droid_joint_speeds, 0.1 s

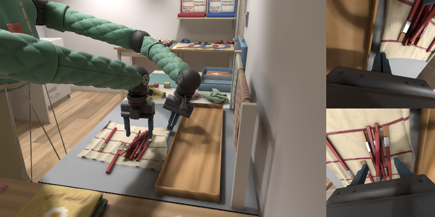R joints 88 51 -110 113 -101 70 -21, 687 -237 52, 0 0 -100, 100 -9 0, 73. L joints 73 10 -90 71 -89 93 -34, 790 -115 27, -34 3 -94, -94 10 34, 2. Torso joints 715. Base. Camera 875 -1063 494, -11 92 -38, 99 12 -1

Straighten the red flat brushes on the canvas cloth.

[0.09, -0.06, -0.21, -0.04, 0.01, -0.15, 0.02, 0.34, 0.02, 0.00, -0.03, 0.00, 0.03, -0.02, 0.00, 0.95, 0.000, 0.000, 0.000, 0.00]
